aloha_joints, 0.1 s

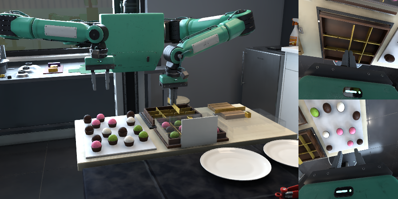R joints 103 47 -101 117 -83 85 -111, 504 -194 921, 0 0 -100, 0 -100 0, 39. L joints 100 33 -111 113 95 -73 80, 492 109 829, -7 0 -100, 5 -100 0, 1. Torso joints 541. Base. Camera 1707 -236 1205, -94 19 -28, 20 98 -2
[1.739, 0.574, -1.940, 1.976, 1.658, -1.273, 1.400, 0.01, 1.804, 0.822, -1.766, 2.048, -1.442, 1.483, -1.936, 0.36, 0.541, 0.000, 0.000, 0.000]

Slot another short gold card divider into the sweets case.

[1.732, 0.556, -1.936, 1.969, 1.656, -1.270, 1.418, 0.00, 1.804, 0.822, -1.765, 2.048, -1.441, 1.483, -1.936, 0.36, 0.541, 0.000, 0.000, 0.000]
